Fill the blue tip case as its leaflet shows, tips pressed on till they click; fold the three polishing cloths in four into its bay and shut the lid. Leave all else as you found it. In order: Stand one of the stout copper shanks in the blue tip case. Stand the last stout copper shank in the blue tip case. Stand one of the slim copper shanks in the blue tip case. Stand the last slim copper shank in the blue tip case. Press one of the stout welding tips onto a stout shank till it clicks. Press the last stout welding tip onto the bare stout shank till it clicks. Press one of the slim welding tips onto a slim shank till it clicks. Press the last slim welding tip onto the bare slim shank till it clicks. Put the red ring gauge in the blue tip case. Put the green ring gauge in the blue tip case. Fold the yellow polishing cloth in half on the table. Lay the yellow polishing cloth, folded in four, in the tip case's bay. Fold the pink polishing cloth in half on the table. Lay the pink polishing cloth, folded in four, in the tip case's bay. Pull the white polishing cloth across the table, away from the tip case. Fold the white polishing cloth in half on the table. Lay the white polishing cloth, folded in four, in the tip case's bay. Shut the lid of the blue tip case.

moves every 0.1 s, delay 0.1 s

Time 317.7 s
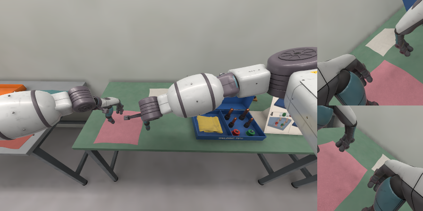C543 R481639360501600499487501599055t521520653i530595654m506596654e595543329 L435636367500600499471499404054t521479653i530405655m505405654e342561268 E500544

R465518510 L463524503500493500500
R469516510501501500500 L466522503500494500500
R473514509501501500500 L471519503500494500500
R481510506 L479514502501495501500
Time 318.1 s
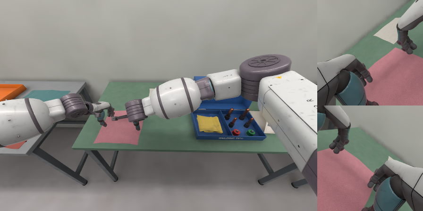C543 R467646365501600499489501599055t521520653i530595654m506596654e580549334 L420645368500600499481499402054t521479653i530405655m505405654e339561262 E500544

R488506504500501501500 L487508501
L495503500500499500500
R499501500
hold
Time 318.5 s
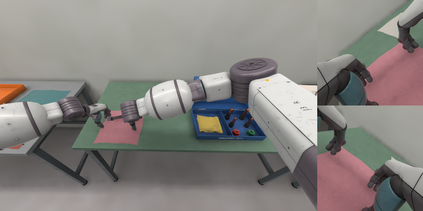C543 R462648366500600499490501600055t521520653i530595654m506596654e574552334 L415648368500600499485499401054t521479653i530405655m505405654e338562259 E500544

hold
R500501501 L500502501
R500503501 L500504500
R500506501501500499500 L500508499
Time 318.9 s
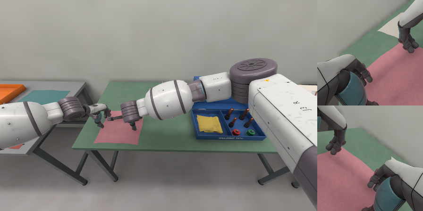C543 R462649366500600499490501600055t521520653i530595654m506596654e574552334 L415649369500600499485499401054t521479653i530405655m505405654e338562259 E500544

R500509502 L500511499501500500500
R500508502 L500510500
R500505501 L500506500
hold
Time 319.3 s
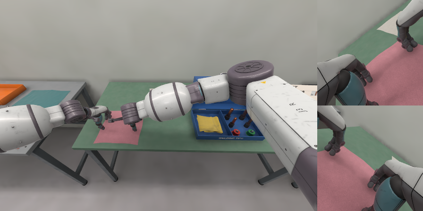C543 R462652367501600500490500600055t521520653i530595654m506596654e573554334 L415653368500600500485500401054t521479653i530405655m505405654e338563259 E500544

hold
hold
R500501500 L500501500
R500503500 L500503500
R500503500 L500503500
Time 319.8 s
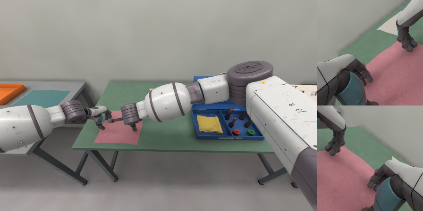C543 R462652367501600500490500600055t521520653i530595654m506596654e573554334 L415653369500600500485500401054t521479653i530405655m505405654e338564260 E500544

R500503500 L500503500
R500503501 L500503500
R500503500 L500504499
R500503500 L500503500
